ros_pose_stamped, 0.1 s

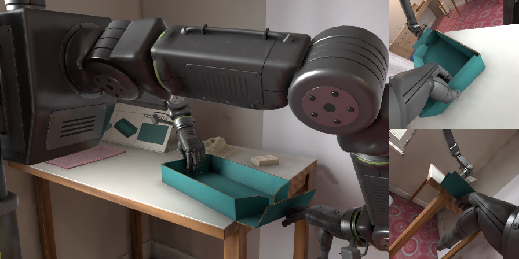R 313 -431 720, 21 45 -86, 37 78 50, 81, tips 13 -11 103, 18 89 104, 4 91 105, -10 90 102, -24 88 86. L 474 -46 767, 6 12 -99, 47 87 13, 3, tips 12 -33 103, 16 -49 104, 2 -48 104, -10 -47 100, -23 -50 91. Base. Camera -332 -597 1082, 82 53 -20, 54 -84 -1
right_pose: {position: {x: 0.3132, y: -0.4314, z: 0.7199}, orientation: {x: 0.211, y: 0.942, z: 0.254, w: 0.057}}
right_gripper: {position: 0.0806}
right_thumb: {thumb_x: 0.0128, thumb_y: -0.0108, thumb_z: 0.1030}
right_index: {index_x: 0.0178, index_y: 0.0894, index_z: 0.1037}
right_middle: {middle_x: 0.0035, middle_y: 0.0910, middle_z: 0.1048}
right_ring: {ring_x: -0.0104, ring_y: 0.0900, ring_z: 0.1023}
right_little: {little_x: -0.0238, little_y: 0.0878, little_z: 0.0858}
left_pose: {position: {x: 0.4739, y: -0.0464, z: 0.7665}, orientation: {x: 0.244, y: 0.967, z: 0.065, w: 0.017}}
left_gripper: {position: 0.0034}
left_thumb: {thumb_x: 0.0124, thumb_y: -0.0327, thumb_z: 0.1030}
left_index: {index_x: 0.0156, index_y: -0.0490, index_z: 0.1038}
left_middle: {middle_x: 0.0023, middle_y: -0.0484, middle_z: 0.1039}
left_ring: {ring_x: -0.0102, ring_y: -0.0470, ring_z: 0.0996}
left_little: {little_x: -0.0225, little_y: -0.0500, little_z: 0.0912}
base: {forward: 0.0000, left: 0.0000, turn_left: 0.000}

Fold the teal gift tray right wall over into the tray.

right_pose: {position: {x: 0.3168, y: -0.4244, z: 0.7171}, orientation: {x: 0.205, y: 0.944, z: 0.254, w: 0.053}}
right_thumb: {thumb_x: 0.0126, thumb_y: -0.0108, thumb_z: 0.1030}
right_index: {index_x: 0.0179, index_y: 0.0895, index_z: 0.1037}
right_middle: {middle_x: 0.0035, middle_y: 0.0897, middle_z: 0.1054}
right_ring: {ring_x: -0.0104, ring_y: 0.0905, ring_z: 0.1019}
right_little: {little_x: -0.0238, little_y: 0.0881, little_z: 0.0860}
left_pose: {position: {x: 0.4745, y: -0.0461, z: 0.7601}, orientation: {x: 0.244, y: 0.967, z: 0.066, w: 0.016}}
left_gripper: {position: 0.0000}
left_thumb: {thumb_x: 0.0135, thumb_y: -0.0616, thumb_z: 0.0871}
left_index: {index_x: 0.0168, index_y: -0.0300, index_z: 0.0948}
left_middle: {middle_x: 0.0033, middle_y: -0.0443, middle_z: 0.1026}
left_ring: {ring_x: -0.0097, ring_y: -0.0449, ring_z: 0.0984}
left_little: {little_x: -0.0225, little_y: -0.0501, little_z: 0.0912}
base: {forward: -0.0002, left: 0.0000, turn_left: 0.000}
